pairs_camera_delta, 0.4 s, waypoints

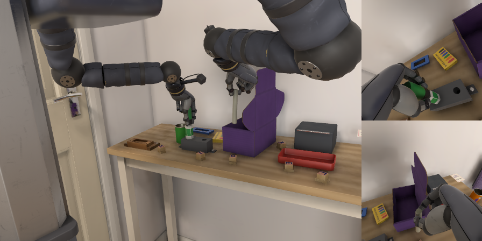R 173 -89 870, -9 67 74, 96 -14 24, 3, tips 16 34 124, 16 60 125, 7 45 63, -10 43 56, -22 42 51. L 31 2 1046, 6 96 26, -38 27 -89, 21, tips 15 -29 124, 23 -63 125, 6 -65 125, -10 -40 60, -21 -40 55. Base. Camera 389, -7 -96 -26

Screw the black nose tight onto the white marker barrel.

R: position x=+0 y=+0 z=+0 grip=-3 thumb thumb_x=+1 thumb_y=+7 thumb_z=-2 index index_x=+1 index_y=-7 index_z=-2 middle middle_x=+0 middle_y=+0 middle_z=+0 ring ring_x=+0 ring_y=+0 ring_z=+0 little little_x=+0 little_y=+0 little_z=+0 | L: position x=+0 y=+0 z=+0 rotation rx=+3.0 ry=+43.5 rz=+11.6 grip=-15 thumb thumb_x=+1 thumb_y=-15 thumb_z=-5 index index_x=-1 index_y=+7 index_z=-2 middle middle_x=+0 middle_y=+7 middle_z=-3 ring ring_x=+0 ring_y=-1 ring_z=-3 little little_x=+0 little_y=-1 little_z=-3 | base forward=+0 left=+0 turn_left=+0.0
